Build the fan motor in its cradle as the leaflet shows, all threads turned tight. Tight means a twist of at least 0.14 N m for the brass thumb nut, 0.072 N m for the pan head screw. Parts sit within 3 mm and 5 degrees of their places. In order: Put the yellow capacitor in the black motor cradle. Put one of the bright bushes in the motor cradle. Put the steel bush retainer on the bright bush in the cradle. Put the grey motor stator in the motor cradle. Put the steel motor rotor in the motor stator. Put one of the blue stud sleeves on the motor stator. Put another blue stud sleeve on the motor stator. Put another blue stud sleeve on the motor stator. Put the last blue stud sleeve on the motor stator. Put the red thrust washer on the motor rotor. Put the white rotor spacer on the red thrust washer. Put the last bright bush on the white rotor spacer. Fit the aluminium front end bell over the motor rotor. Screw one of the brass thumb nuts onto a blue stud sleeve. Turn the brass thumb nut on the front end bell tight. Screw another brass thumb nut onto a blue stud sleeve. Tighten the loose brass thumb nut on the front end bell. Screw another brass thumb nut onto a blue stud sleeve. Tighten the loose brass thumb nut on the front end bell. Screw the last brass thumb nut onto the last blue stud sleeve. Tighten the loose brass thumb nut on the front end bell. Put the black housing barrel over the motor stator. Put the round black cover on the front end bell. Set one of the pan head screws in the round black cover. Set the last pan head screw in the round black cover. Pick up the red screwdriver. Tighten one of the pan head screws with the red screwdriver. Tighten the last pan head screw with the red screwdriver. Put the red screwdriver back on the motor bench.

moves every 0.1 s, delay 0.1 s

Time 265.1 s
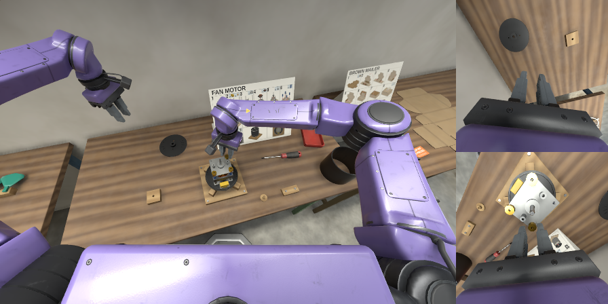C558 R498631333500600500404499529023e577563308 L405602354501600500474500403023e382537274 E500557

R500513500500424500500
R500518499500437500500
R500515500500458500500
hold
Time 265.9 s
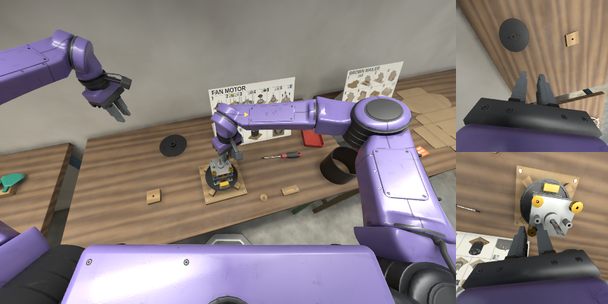C558 R498636333500600500417500444023e575560308 L405602354501600500474500403023e382537274 E500557

R500500500500500500477
hold
hold
hold
R500500500500511500500
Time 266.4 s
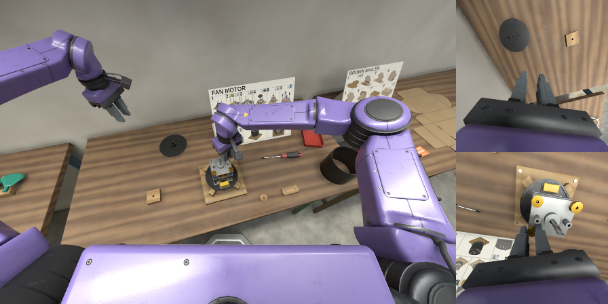C558 R498636333500600500417500444017e575561308 L405602354501600500474500403023e382537274 E500557

R500500500500534500500
R501500500500556500500e504510500
R501500500500572500500
R501500500500579500500
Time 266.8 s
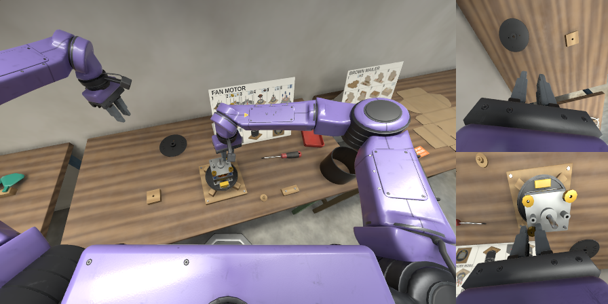C558 R498636333500600500403500475017e576561308 L405602354501600500474500403023e382537274 E500557

R501500500500582500500
R501500500500582500500e504517500
R501500500500583500500
R501500500500583501500
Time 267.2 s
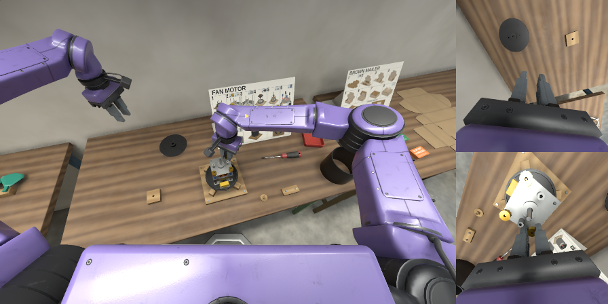C558 R498636333500600501417500556017e577565308 L405602354501600500474500403023e383537274 E500557

R501500500500583501500
R501500500500583500500
R501500500500583500500
R501500500499583500500
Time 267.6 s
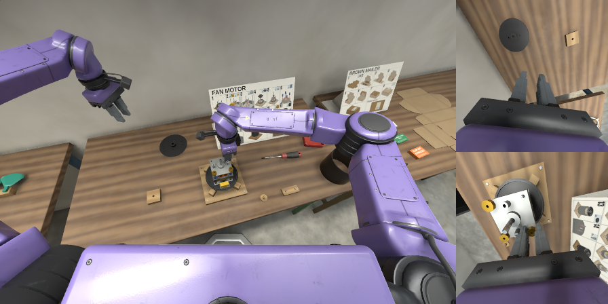C558 R498636333500600501490499599017e578571308 L405602354501600500474500403023e382537274 E500557

R501500500499583500500e502520498
R502500499500583500500
R502500499500583500500
R502500499500582500500
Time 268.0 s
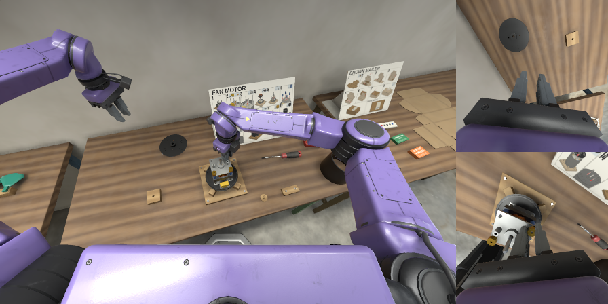C558 R498636333500600500570500572017e578576308 L405602354501600500474500403023e383537274 E500557

R501500499499582500500
R501500499499582500500e499523496
R501500499499583500500
R501500499499583500500
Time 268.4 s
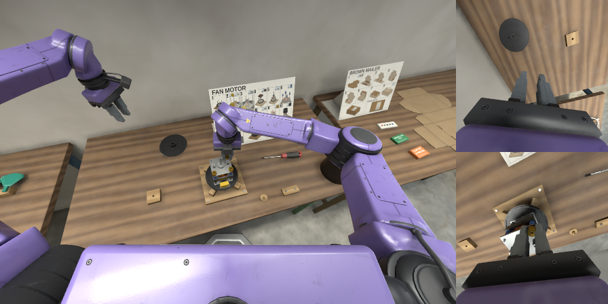C558 R498636333500600500600500494017e578582307 L405602354501600500474500403023e383537274 E500557

R501500499500583500500
R501500499500583500500
R501500499500583500500
R501500499499583500500e494526492
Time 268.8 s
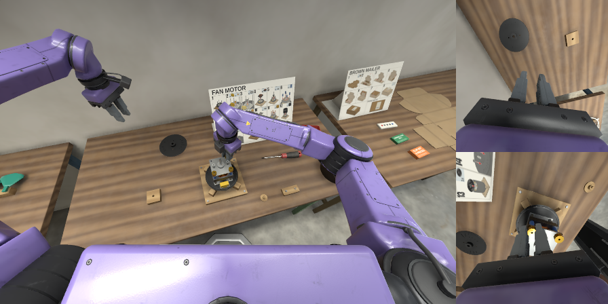C558 R498636333500600500559501419017e577589305 L405601354501600500474500403023e383537274 E500557

R501500499499583500500
R501500499499583500500
R501500499499582500500
R501500499499581500500
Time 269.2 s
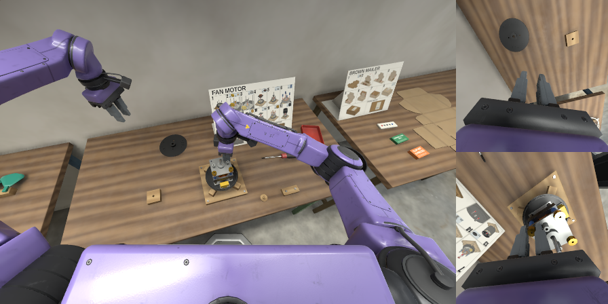C558 R498636333500600500476500403017e575596303 L405602354501600500474500403023e383537274 E500557

R501500499499579500500
R501500499499571500500e488528487
R501501499500551500500
hold
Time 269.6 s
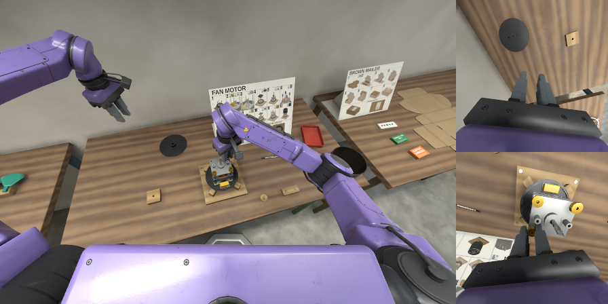C558 R498636333500600500414500449017e573603300 L405602354501600500474500403023e383537274 E500557

hold
hold
hold
hold
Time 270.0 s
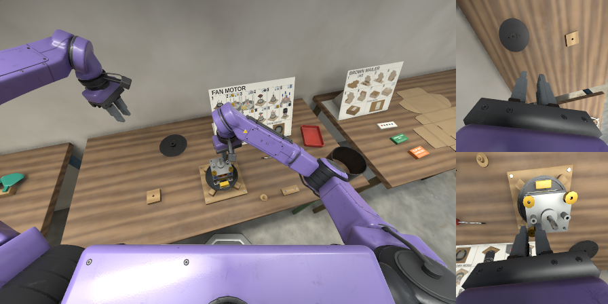C558 R498636333499600500407500464017e571607299 L405602354501600500474500403023e382537274 E500557

R501501500500500500510
R501501500500500500505
hold
R500499500
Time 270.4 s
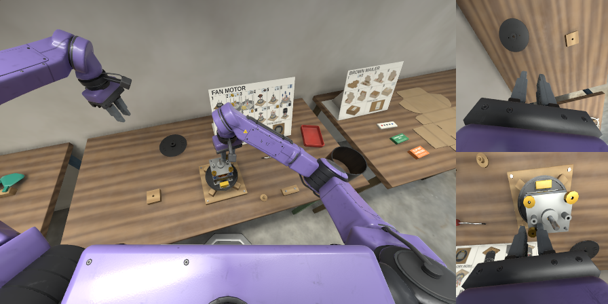C558 R498636333499600500406500465022e571607298 L405602354501600500474500403023e382537274 E500557

R500496500500494500500
R500488500500477500500
R500482501500457500500
R500484500500438500500
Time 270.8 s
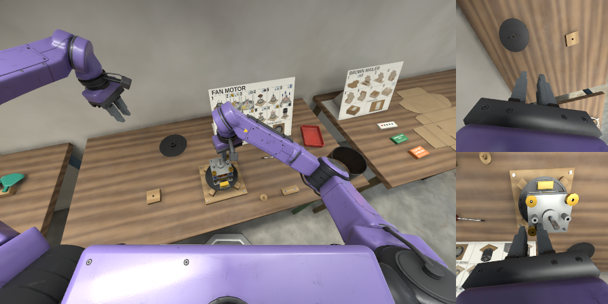C558 R498635333499600500411500455022e571606299 L405602354501600500474500403023e382537274 E500557

R500490500500427501500
R500496500500421501500
R500498500500418501500
R500499500500417500500
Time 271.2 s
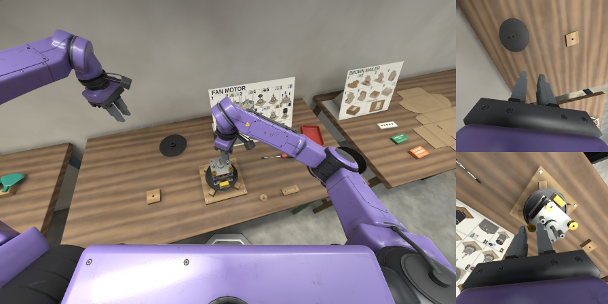C558 R498632333499600500466500406022e574598303 L405602354501600500474500403023e382537274 E500557

R500499500500417500500
R501500500500417500500
R501502500500424501500e506483504
R500511500500446501500
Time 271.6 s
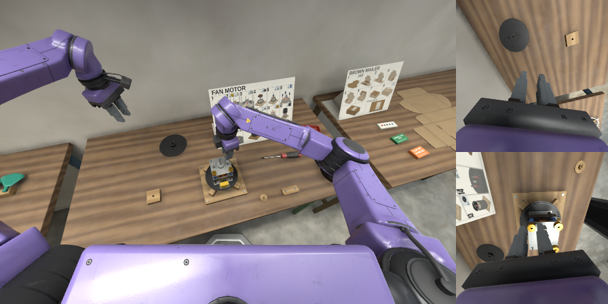C558 R498632333500600500550500413022e576590305 L405602354501600500474500403023e382537274 E500557

R500518499
R500517499
R500511499500496500500
R500504500
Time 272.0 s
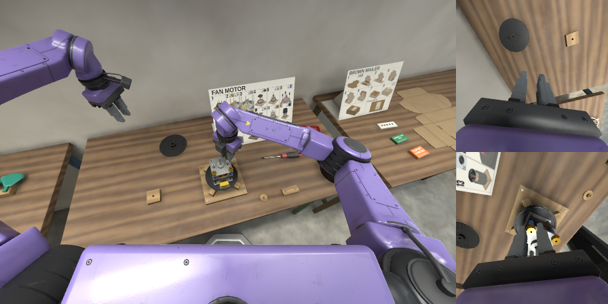C558 R498636333500600499577500437022e577590305 L405602354501600500474500403023e382537274 E500557

hold
hold
R500500500500500500478
hold
hold
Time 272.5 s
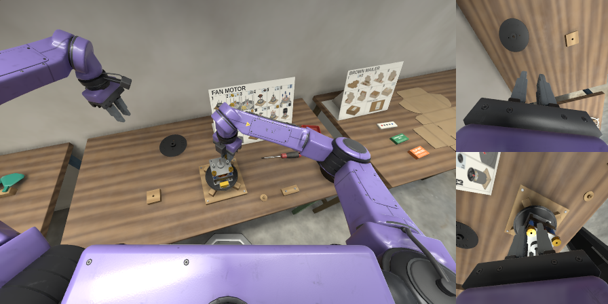C558 R498637333499600500578500437020e577590305 L405602354501600500474500403023e382537274 E500557

hold
R501500499500501500500
R501500499500516500500
R501500499500538500500
R502500499500558499500
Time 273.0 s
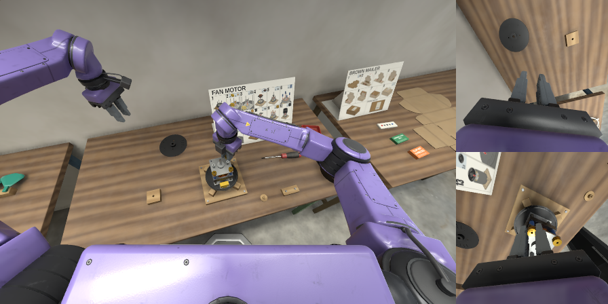C558 R498636333499600500576500435018e577590305 L405602354501600500474500403023e382537274 E500557

R502500499500570499500
R501500499500574499500
R501500499499577499500
R500500499499577499500
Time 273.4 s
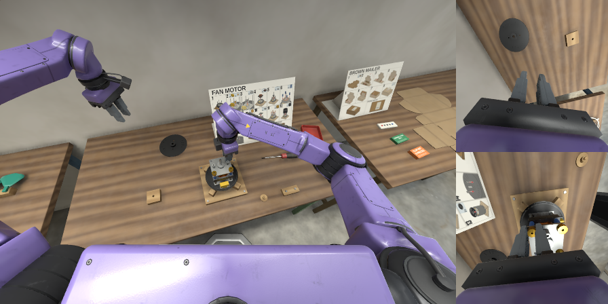C558 R498636333500600500523500403018e576595303 L405602354501600500474500403023e382537274 E500557

R500500499499577499500
R500500499500561499500
R500500500500539500500
hold
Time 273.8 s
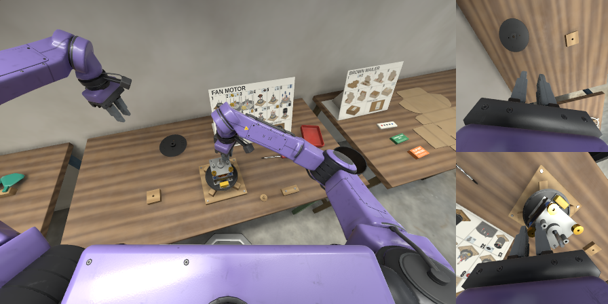C558 R498636333500600500448500415017e573601302 L405602354501600500474500403023e382537274 E500557

hold
hold
hold
R501501500500501500510
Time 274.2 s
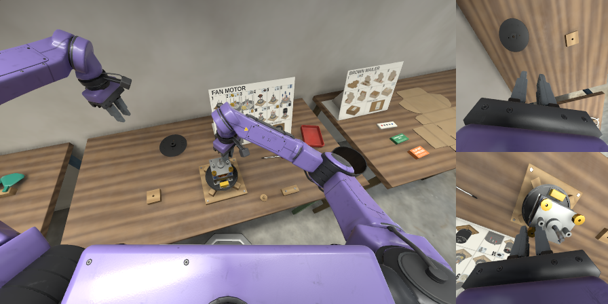C558 R498636333500600500435500424017e573602301 L405602354501600500474500403023e382537274 E500557

R501498500500501500505 L501499498
R500486500 L504498490
R500470500 L507495479
R502456500 L510493468
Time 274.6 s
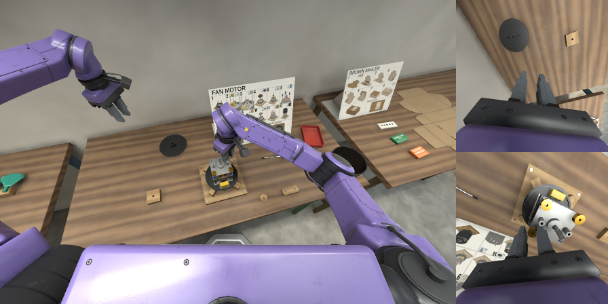C558 R498636333500600500434500425022e573602301 L405601354501600500474500403023e382537273 E500557

R507450500 L511491462
R520457500500500501500 L512491459
R535468501499499502514 L513491458
R552479503499498503500 L513491461
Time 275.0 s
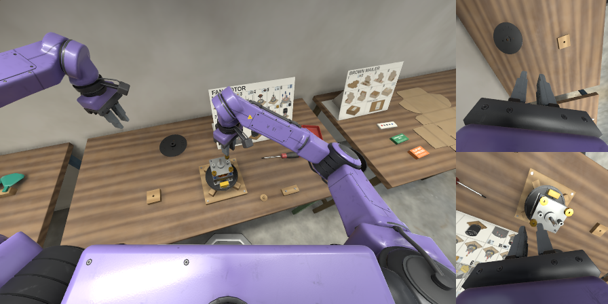C558 R500622333500600500434500425022e575594304 L409599344501600500474500403023e378538266 E500557

R565486505500497504500 L512492465
R573490505500497504500 L509494475
R576491504500497504500
R577492504500497503500e562488465
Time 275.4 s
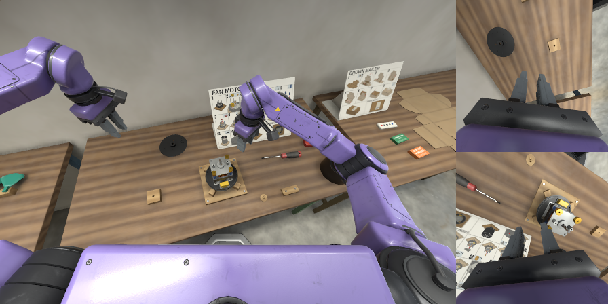C558 R517617334496600500436497423036e590592300 L412597333501600500474501403023e373540258 E500557

R577492505500496503500e561483461
R578492505500496503500e557476459
R578491505500496504500e552476456
R577490504500497504500e547474454
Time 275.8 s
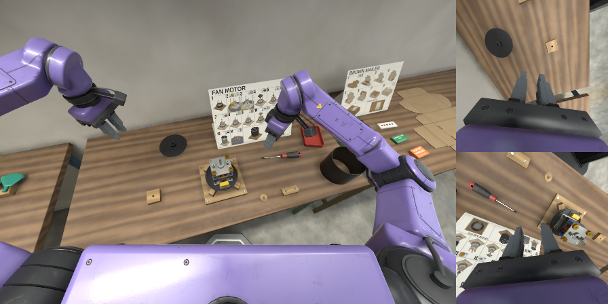C558 R540614336492600500439495421036e608588289 L412596331501600500474500403023e373541257 E500557

R577491504501497504500e541475453
R577491504501497504500
R577491504501497504500
R577491504500497504500e523477461
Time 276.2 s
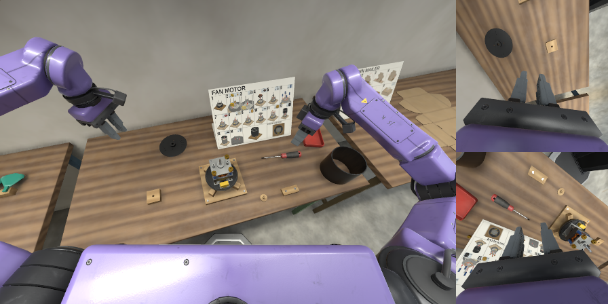C558 R564612337487599500443492418036e622581275 L412596331501600500474500403023e373541257 E500557

R577491504500497504500
R577491505501497504500
R577491504501497504500
R577491504501497504500
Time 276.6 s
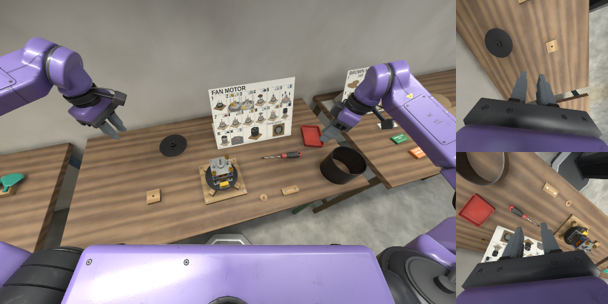C558 R587609339482598500446490417036e628574263 L412596331501600500474500403023e373541257 E500557

R577491504501497503500
R576491504501497503500
R576492504501497503500
R576491504501497504500
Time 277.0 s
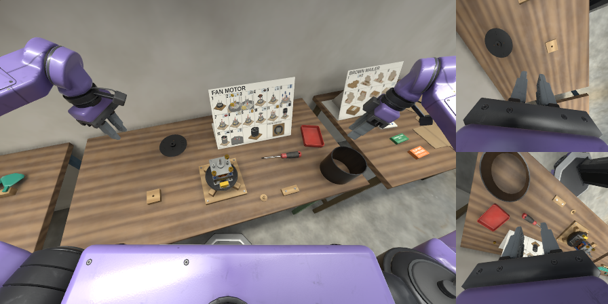C558 R610606340478598500449489415036e630571259 L412596331501600500474500403023e373541257 E500557

R575492504501497504500
R566493504501497503500
R553494503501497502500
R535496502
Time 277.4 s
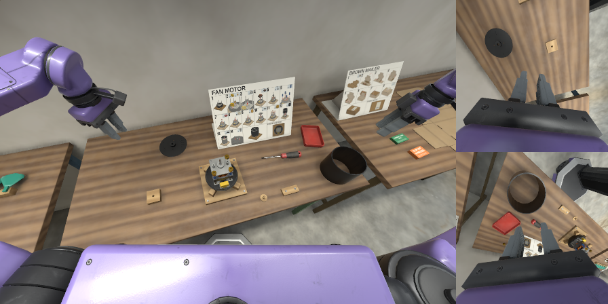C558 R633604342473596500452487413036e629569262 L412596331501600500474500403023e373541257 E500557

R518497501500499500500
R507499501
hold
hold
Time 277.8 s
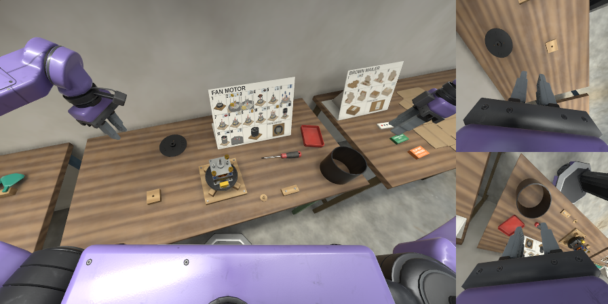C558 R642603342472596500454487412036e627568265 L412596331501600500474500403023e373541257 E500557

hold
B500500499
B500500492
B500500478
R501500499 B500500461
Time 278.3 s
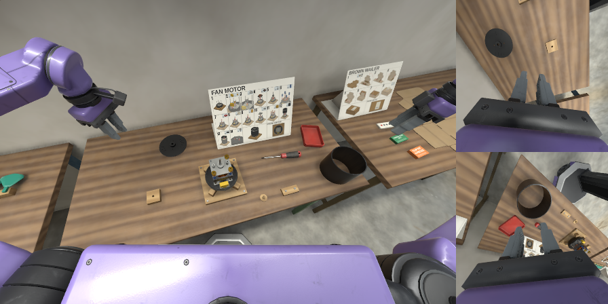C558 R642603342473596500454487412036e627568266 L412597331501600500474500403023e373541257 E500557

L502500500 B500500447
R503501498 L503499501 B500500436
B500500429
R501500498 B500500426
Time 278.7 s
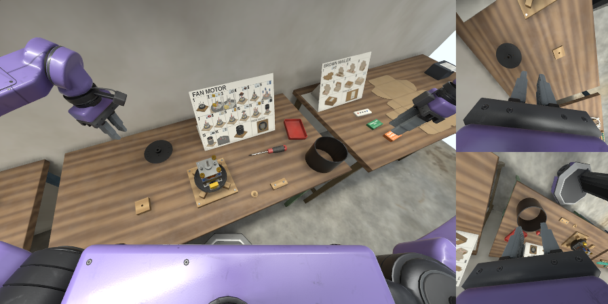C558 R643603342473596500454487412036e627568265 L412597331501600500474500403023e373541257 E500557

L500500500 B500500426
B500500430
B500500438
B501500449
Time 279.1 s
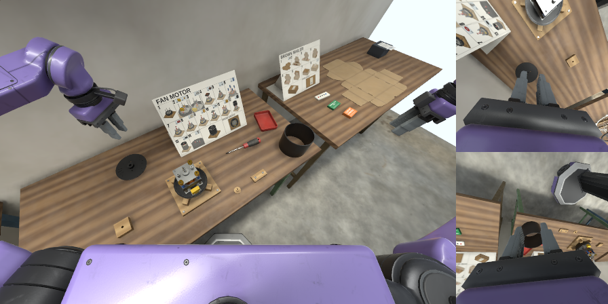C558 R643603342473596500454487412036e627568265 L413597331501600500474500403023e373540257 E500557

R499499501 B501500463
L498500500 B500500478
R497499502 B503500493
R497499501 L497500498 B513500500
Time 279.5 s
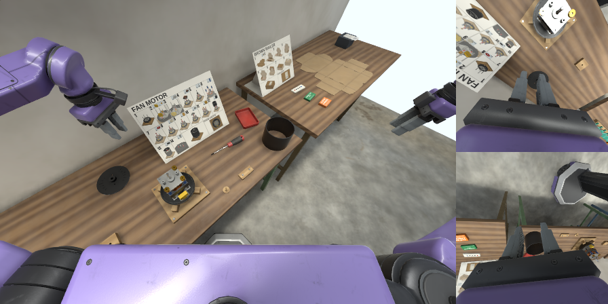C558 R643603342473596500454487412036e627568265 L412597331501600500474500403023e372540257 E500557

B529500501
B544500499
B554500498
B559500498
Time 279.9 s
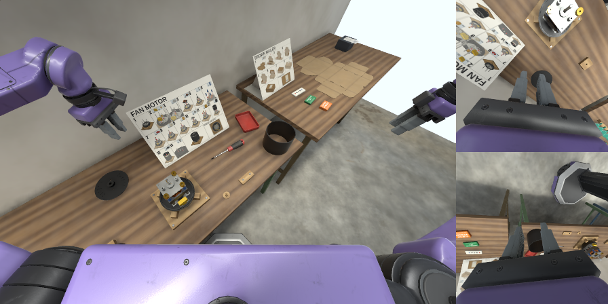C557 R642602343473596501454488412036e628568268 L412596332501600501474501403023e373541259 E500557

B559500498
B553500498
B541500499
B527500499
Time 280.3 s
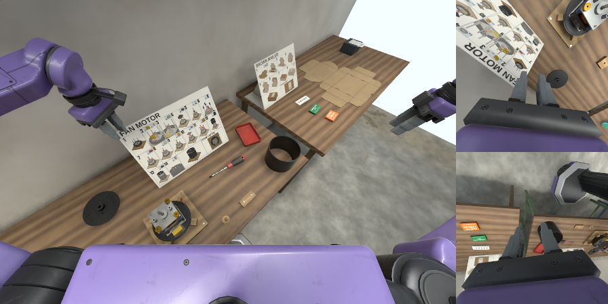C558 R642603342473596500454487412036e627568264 L412597331501600499474500403023e373540256 E500557

B511500500
B502500506
B498500517
B499500530
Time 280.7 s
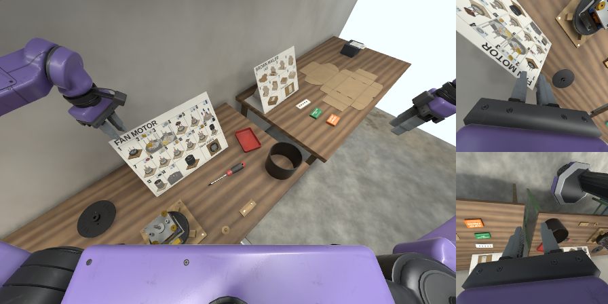C558 R642603342473596500454487412036e627568265 L412597331501600499474499403023e372540256 E500557

R497500503 L498501501 B500500540
L497502503500499500500 B501500548
B500500556
B500500563
